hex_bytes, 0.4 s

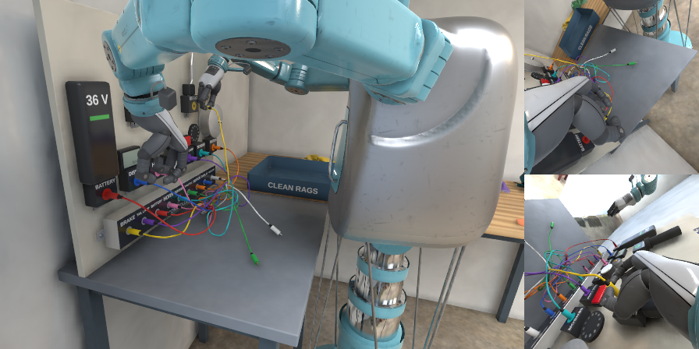R -174 99 959, -21 98 7, -29 0 -96, 0, tips 18 35 106, 19 56 108, 7 45 62. L -180 188 506, -26 94 -22, -40 -31 -86, 13, tips 18 -28 106, 18 -66 108, 6 -44 74. Base. Camera 429, 1 30 95, 100 -4 0

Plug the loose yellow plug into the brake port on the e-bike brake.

78081A82C7F67FF7D2FFF800800800800800800800800800800800800800800800DF4800800800800800800800800800800800800
